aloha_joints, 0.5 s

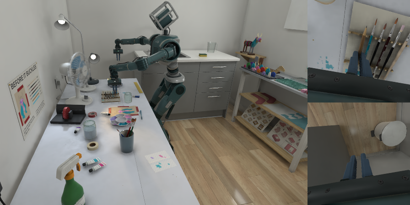R joints 72 77 -75 63 -93 85 75, 420 -624 149, 1 -1 -100, 100 0 1, 12. L joints 76 34 -97 83 81 -74 141, 505 174 44, -1 -1 -100, 100 0 -1, 6. Torso joints 367. Base. Camera 558 1793 685, -22 -88 -42, -97 22 3
[1.333, 0.595, -1.691, 1.446, 1.414, -1.300, 2.459, 0.06, 1.255, 1.347, -1.308, 1.098, -1.618, 1.491, 1.315, 0.11, 0.367, 0.000, 0.000, 0.000]

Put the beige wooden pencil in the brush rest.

[1.317, 0.577, -1.721, 1.414, 1.407, -1.261, 2.446, 0.00, 1.252, 1.346, -1.310, 1.097, -1.617, 1.486, 1.314, 0.11, 0.369, 0.000, 0.000, 0.000]
